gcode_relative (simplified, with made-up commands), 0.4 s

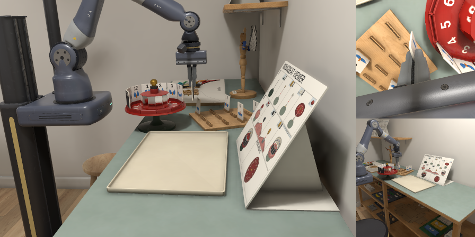R 530 2 170, 0 0 -100, -100 2 0, 2. Base. Camera 627 -1249 398, -12 95 -28, 99 11 -5

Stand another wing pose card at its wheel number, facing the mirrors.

G91 G1 X-34.9 Y-10.2 Z-6.5 A0.1 B-0.3 C-1.6 S0.2
